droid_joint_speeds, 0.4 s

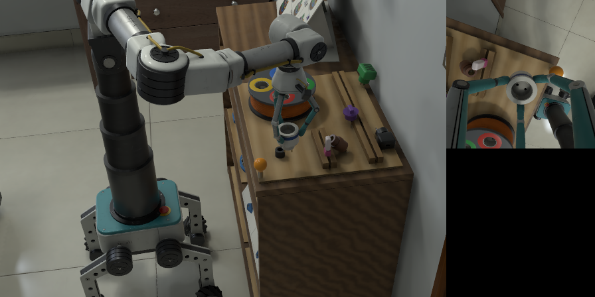R joints 72 77 -81 102 -96 82 39, 441 -397 117, 0 0 -100, -97 24 0, 51, tips 0 -30 198, 28 17 199, -28 16 199. Torso joints 447. Base. Camera 112 -1674 1174, 9 76 -64, 99 -16 -5

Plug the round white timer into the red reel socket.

[0.20, -0.40, -0.05, 0.10, 0.03, 0.19, 1.15, 0.80, 0.000, 0.000, 0.000, -0.002, 0.000, -0.003, 0.000, 0.000, 0.000, -0.004, 0.000, 0.000, 0.000]
